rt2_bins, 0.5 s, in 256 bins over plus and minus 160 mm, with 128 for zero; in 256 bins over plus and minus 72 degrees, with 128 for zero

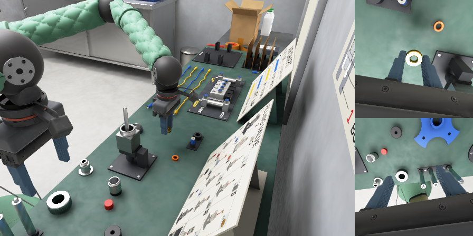R 631 -349 1033, 0 0 -100, -28 -96 0, 79. L 824 31 866, 0 0 -100, -38 -92 0, 30. Camera 871 -671 1378, -1 83 -56, 100 4 3

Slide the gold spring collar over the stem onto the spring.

0 128 128 128 128 128 128 73 97 104 211 128 128 128 254
